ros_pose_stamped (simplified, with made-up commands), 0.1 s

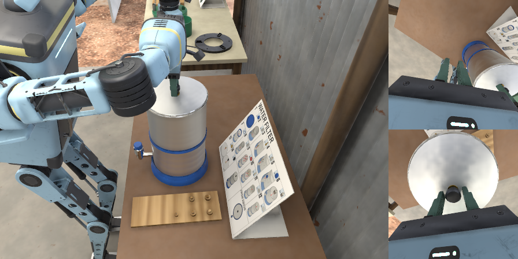R 428 1 385, 0 0 -100, -9 -100 0, 42. L 419 246 432, 0 0 -100, 43 -90 0, 20. Base. Camera 461 -796 962, 3 72 -69, 100 -5 -1
right_pose: {position: {x: 0.4283, y: 0.0006, z: 0.3851}, orientation: {x: 0.999, y: -0.045, z: 0.000, w: 0.000}}
right_gripper: {position: 0.0424}
left_pose: {position: {x: 0.4185, y: 0.2460, z: 0.4319}, orientation: {x: -0.975, y: -0.220, z: 0.001, w: 0.002}}
left_gripper: {position: 0.0197}
base: {forward: 0.0000, left: 0.0000, turn_left: 0.000}

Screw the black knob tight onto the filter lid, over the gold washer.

right_pose: {position: {x: 0.4284, y: 0.0005, z: 0.3848}, orientation: {x: 0.980, y: 0.198, z: 0.000, w: 0.000}}
left_pose: {position: {x: 0.4186, y: 0.2460, z: 0.4316}, orientation: {x: -0.975, y: -0.220, z: 0.001, w: 0.002}}
base: {forward: 0.0002, left: -0.0001, turn_left: 0.000}
